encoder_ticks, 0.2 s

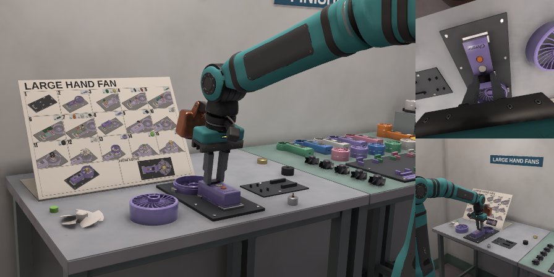R joints -29 -9 120 -1 61 6, 512 243 62, 13 5 -99, -39 92 0, 25. Camera -556 429 373, 97 -15 -20, -15 -99 2
1721,1944,3410,2038,2746,2116,25

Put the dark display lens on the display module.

1721,1945,3410,2037,2745,2116,35
